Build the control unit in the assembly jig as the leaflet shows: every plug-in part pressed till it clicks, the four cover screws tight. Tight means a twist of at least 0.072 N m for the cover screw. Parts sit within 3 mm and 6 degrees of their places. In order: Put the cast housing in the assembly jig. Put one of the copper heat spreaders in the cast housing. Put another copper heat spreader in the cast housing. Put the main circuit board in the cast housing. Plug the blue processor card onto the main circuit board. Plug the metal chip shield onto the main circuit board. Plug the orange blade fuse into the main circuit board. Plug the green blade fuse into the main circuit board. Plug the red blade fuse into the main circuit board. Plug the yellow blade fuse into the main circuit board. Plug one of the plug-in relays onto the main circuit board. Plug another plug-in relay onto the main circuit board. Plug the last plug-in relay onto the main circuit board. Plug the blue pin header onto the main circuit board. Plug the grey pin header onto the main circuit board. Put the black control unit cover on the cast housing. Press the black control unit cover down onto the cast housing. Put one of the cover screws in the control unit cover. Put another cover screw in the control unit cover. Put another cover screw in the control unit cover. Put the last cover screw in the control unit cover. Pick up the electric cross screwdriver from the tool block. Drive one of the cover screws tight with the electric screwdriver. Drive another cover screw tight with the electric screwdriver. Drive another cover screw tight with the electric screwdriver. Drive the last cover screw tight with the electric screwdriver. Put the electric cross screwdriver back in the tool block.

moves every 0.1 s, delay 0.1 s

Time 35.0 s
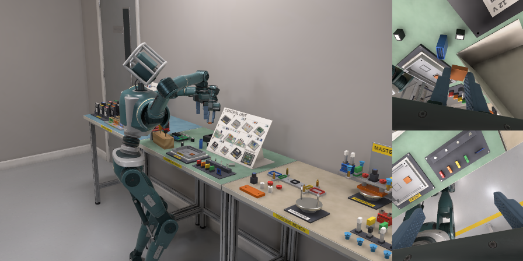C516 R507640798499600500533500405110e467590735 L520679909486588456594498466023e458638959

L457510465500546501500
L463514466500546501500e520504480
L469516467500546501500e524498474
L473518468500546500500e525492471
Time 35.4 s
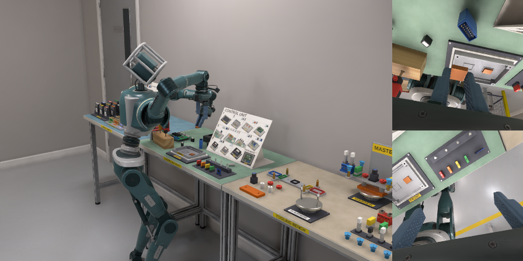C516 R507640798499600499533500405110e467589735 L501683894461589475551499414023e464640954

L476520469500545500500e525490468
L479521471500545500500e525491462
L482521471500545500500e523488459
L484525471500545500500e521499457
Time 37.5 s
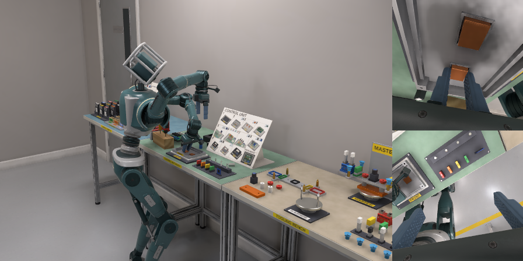C516 R507640798499600500533500405110e467589735 L483714867472588537420500440023e483643917

hold
hold
hold
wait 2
L500500500500500500510
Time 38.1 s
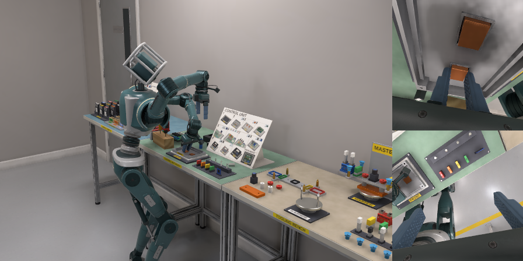C516 R507640798499600500533500405110e467589735 L484714867472589537420500440023e483643917

L500500500500500500507
hold
hold
L500496500
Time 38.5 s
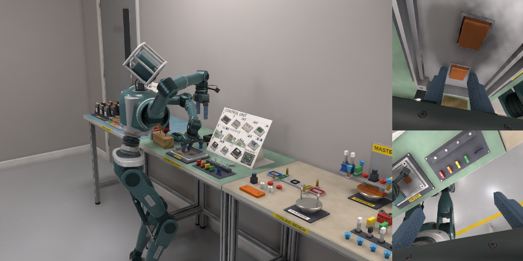C516 R507640798499600500533500405110e467589735 L484714867472589537420500440033e483643917

L500488500
L500483506500497500500
L500482518499492499500
L500483534497486497540
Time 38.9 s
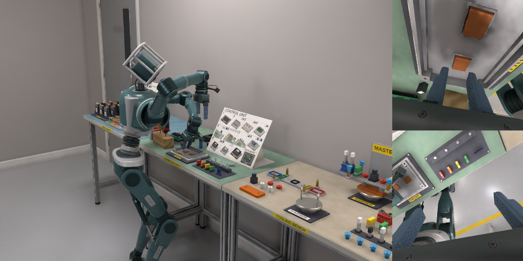C516 R507640798499600500533500405110e467589735 L483707870471589535424500435030e482640922

L500484549496481495540
L499484558496478495540
L497485560496477495539
L495487561496476494500
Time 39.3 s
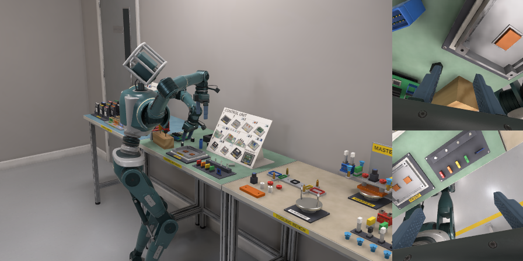C516 R507640798499600500533500405110e467590735 L483701891469593521444500417057e472635943

L493490561497475493500e442491553
L490494561498473492500e435494547
L486498561499471491500e429500540
L482502560500468491500e423504533
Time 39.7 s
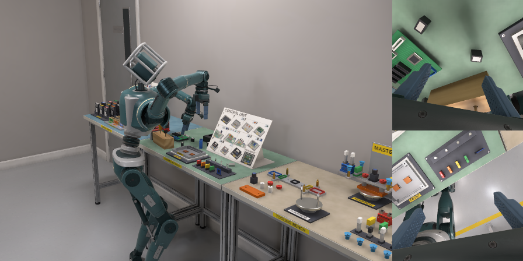C516 R507640798499600500533500405110e467590735 L480697918476597505481500402082e447632967

L479506559501465490500e421505523
L477509558502462488500
L475511557504460488500
L479512547505466491500
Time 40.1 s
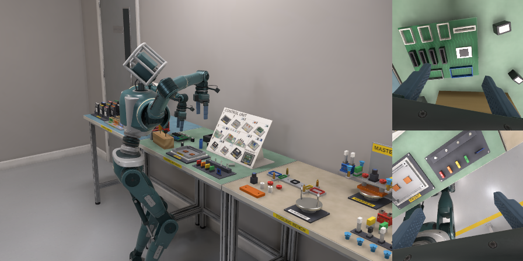C516 R507640798499600500533500405110e467590735 L469701947495600497543500410082e403636978

L487511528504479494500
L495508512502490497500
hold
hold
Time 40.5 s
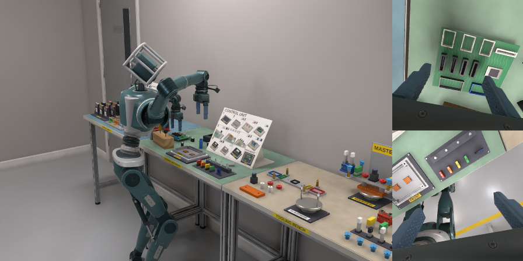C516 R507640798499600500533500405110e467590735 L465704954501600500561500420082e394638976

L500500500
hold
L500507500
L501518499
L502523499500501500500
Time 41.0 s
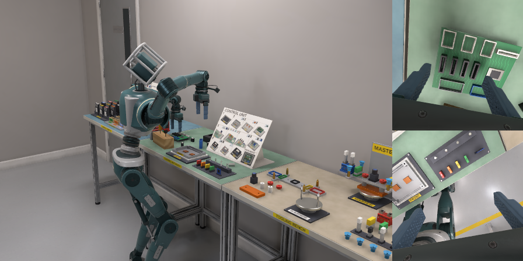C516 R507640798499600500533500405110e467590735 L465708954501600500560500420082e395638977

L501519499
L500512500
hold
hold
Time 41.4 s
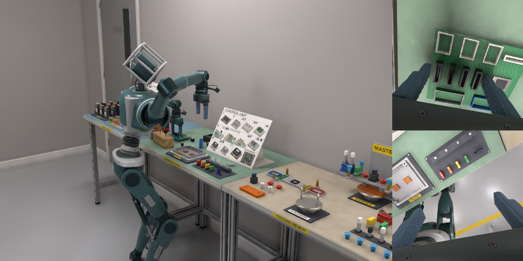C516 R507640798499600500533500405110e467590735 L466714954501600500560500420082e397639977

L500500500500500500479
hold
hold
hold
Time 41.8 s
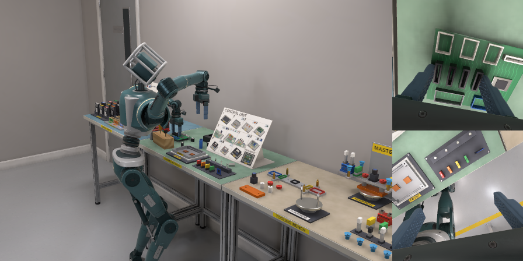C516 R507640798499600500533500405110e467590735 L466714954501600500560500420070e397639977

hold
hold
L500493500
L502486498
L510482489
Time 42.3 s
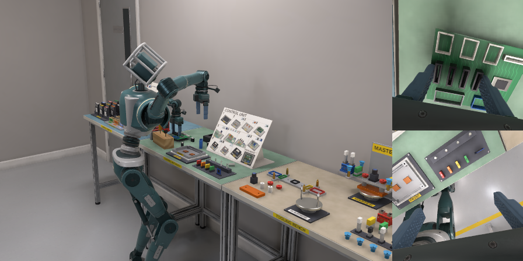C516 R507640798499600500533500405110e467590735 L466711954501600500560500420069e396638977

L519480478
L528480465e542493501
L533481453e555490499
L531483445e561489494
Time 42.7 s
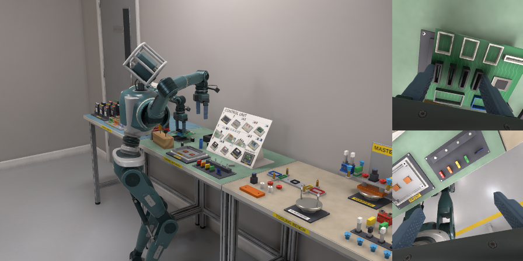C516 R507640798499600499533500405110e467589735 L477702939500600500560500420069e414635977

L526485441e560491489
L520487439e559492483
L515491437e557493478
L509496435
